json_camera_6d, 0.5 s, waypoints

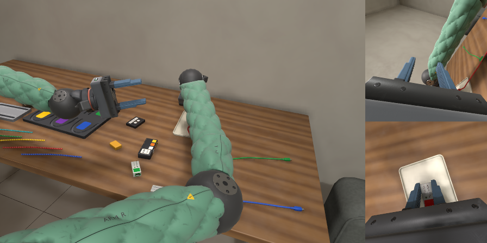R 54 -34 1076, 12 51 85, 94 21 -25, 24. L -122 -83 732, 99 -16 1, 13 86 49, 50. Camera 564, 5 -86 -51
{"right": {"position": [0.054, -0.034, 1.076], "rotation": [0.306, -0.837, 0.454, 0.945, 0.207, -0.255], "gripper": 0.024}, "left": {"position": [-0.122, -0.083, 0.732], "rotation": [0.091, 0.486, -0.869, 0.134, 0.859, 0.494], "gripper": 0.050}}

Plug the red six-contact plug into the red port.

{"right": {"position": [0.053, -0.016, 1.085], "rotation": [0.304, -0.833, 0.462, 0.945, 0.203, -0.257], "gripper": 0.000}, "left": {"position": [-0.122, -0.084, 0.732], "rotation": [0.091, 0.486, -0.869, 0.134, 0.859, 0.494], "gripper": 0.050}}
